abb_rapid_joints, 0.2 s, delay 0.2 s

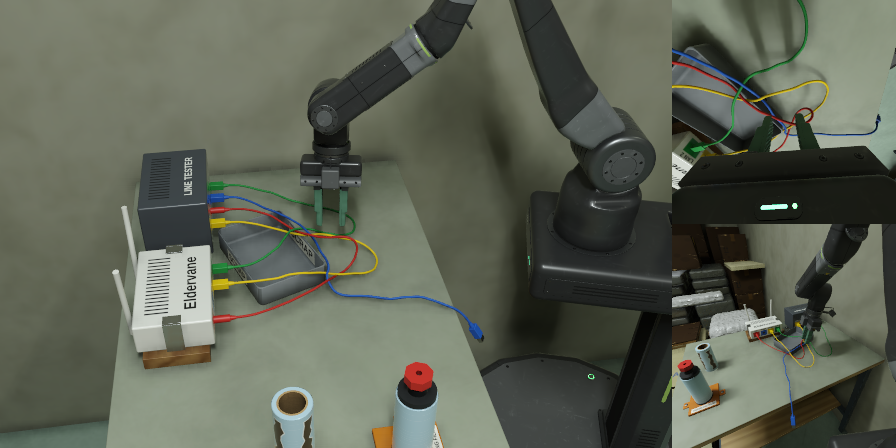R joints -13 42 85 16 52 -95, 553 103 99, -3 22 -97, -99 -14 0, 32. Torso joints 480. Base. Camera 345 1195 939, 14 -78 -61, -98 -18 0
MoveAbsJ [-13.3,42.5,85.3,16.4,51.8,-94.7], vmax, fine, tool0;
g_MoveTo 31.8;
Set_torso [480.5];
Set_base [0.0,0.0,0.0];

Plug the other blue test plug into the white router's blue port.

MoveAbsJ [-21.8,37.6,95.4,13.7,50.7,-113.8], vmax, fine, tool0;
